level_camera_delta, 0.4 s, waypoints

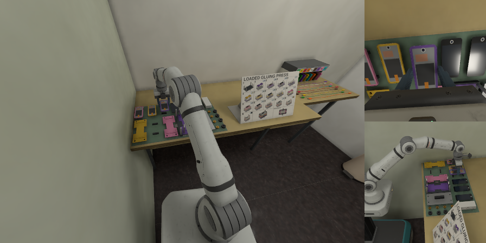R -131 545 704, 0 100 0, 98 0 20, 59. Camera 1456, 0 72 70, 100 0 0

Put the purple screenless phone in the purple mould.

R552445451500500500494
